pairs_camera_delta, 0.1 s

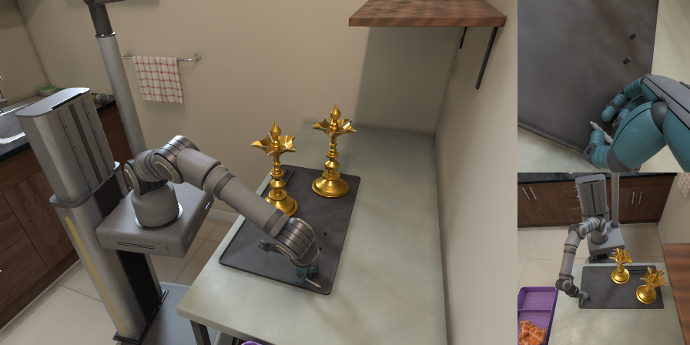R 115 262 795, -5 91 42, 61 -31 73, 6, tips 14 26 90, 15 53 91, 6 37 62. Base. Camera 660, -6 -84 -54

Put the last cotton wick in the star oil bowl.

position x=+0 y=+1 z=+1 rotation rx=-0.1 ry=-0.1 rz=+0.1 grip=-3 thumb thumb_x=+0 thumb_y=+4 thumb_z=+0 index index_x=+0 index_y=-4 index_z=+0 middle middle_x=+0 middle_y=+0 middle_z=+0 | base forward=+0 left=+0 turn_left=+0.0
